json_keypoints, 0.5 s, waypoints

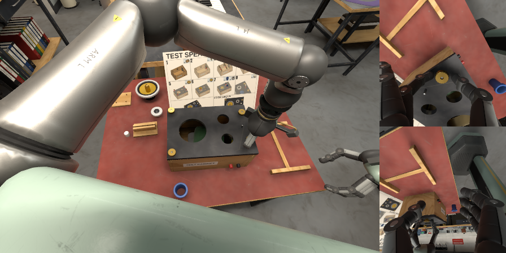R 363 -371 963, -6 57 -82, -99 -11 -1, 70, tips 0 -45 145, 23 44 147, 0 43 147, -23 43 147. L 431 -130 963, 0 0 -100, -92 38 0, 34, tips 0 27 145, 23 -101 131, 0 -25 146, -23 -102 129. Base. Camera 121 12 1472, 52 12 -85, 23 -97 0
{"right": {"points": [369.9, -439.2, 1061.8, 407.4, -365.9, 963.6, 317.8, -376.1, 963.2], "thumb": [0.0, -44.7, 144.9], "index": [23.0, 43.6, 146.5], "middle": [0.0, 43.2, 146.8], "ring": [-23.0, 43.2, 146.6]}, "left": {"points": [431.0, -130.0, 1082.5, 406.0, -119.3, 962.6, 456.1, -140.1, 962.5], "thumb": [0.0, 26.7, 144.9], "index": [23.0, -100.6, 131.0], "middle": [0.0, -25.3, 146.3], "ring": [-23.0, -102.3, 129.1]}, "base": [0.0, 0.0, 0.000]}

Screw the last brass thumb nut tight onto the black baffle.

{"right": {"points": [370.2, -438.2, 1062.1, 408.0, -364.8, 963.8, 317.7, -375.1, 963.4], "thumb": [0.0, -44.6, 145.4], "index": [23.0, 44.1, 146.4], "middle": [0.0, 43.3, 146.8], "ring": [-23.0, 43.7, 146.6]}, "left": {"points": [431.1, -129.6, 1081.9, 417.7, -123.7, 961.9, 444.6, -134.9, 961.9], "thumb": [0.0, 15.9, 143.2], "index": [23.0, -103.6, 128.0], "middle": [0.0, -13.0, 144.0], "ring": [-23.0, -102.3, 130.1]}, "base": [0.0, -0.1, 0.000]}
